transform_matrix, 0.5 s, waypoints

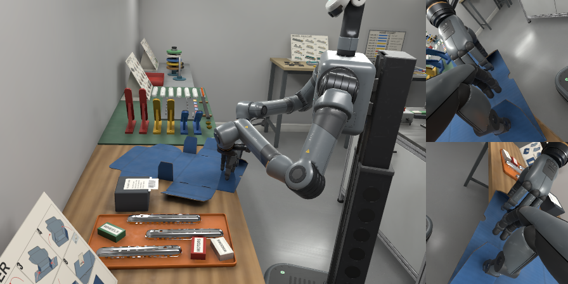R 408 -54 44, 5 -4 -100, 12 99 -4, 50, tips 17 13 124, 27 80 125, 6 80 125, -16 80 121. L 412 90 47, 4 3 -100, -5 100 3, 50, tips 16 -14 124, 27 -80 125, 6 -80 124, -16 -81 121. Base. Camera 173 1364 693, 22 -90 -37, -97 -26 5
right matrix: -0.992 0.117 0.050 0.408 0.115 0.992 -0.043 -0.054 -0.055 -0.037 -0.998 0.044; gripper: 0.050; thumb: 0.017 0.013 0.124; index: 0.027 0.080 0.125; middle: 0.006 0.080 0.125; ring: -0.016 0.080 0.121
left matrix: -0.998 -0.052 0.040 0.412 -0.050 0.998 0.033 0.090 -0.041 0.031 -0.999 0.047; gripper: 0.050; thumb: 0.016 -0.014 0.124; index: 0.027 -0.080 0.125; middle: 0.006 -0.080 0.124; ring: -0.016 -0.081 0.121
base: 0.000 0.000 0.000

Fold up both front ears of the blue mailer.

right matrix: -0.992 0.116 0.050 0.408 0.116 0.993 0.002 -0.045 -0.050 0.008 -0.999 0.023; gripper: 0.049; thumb: 0.017 0.014 0.123; index: 0.027 0.081 0.125
left matrix: -0.997 -0.060 0.048 0.411 -0.061 0.998 -0.010 0.080 -0.048 -0.013 -0.999 0.026; gripper: 0.049; thumb: 0.017 -0.015 0.124; index: 0.026 -0.080 0.124; middle: 0.006 -0.080 0.125; ring: -0.016 -0.080 0.121
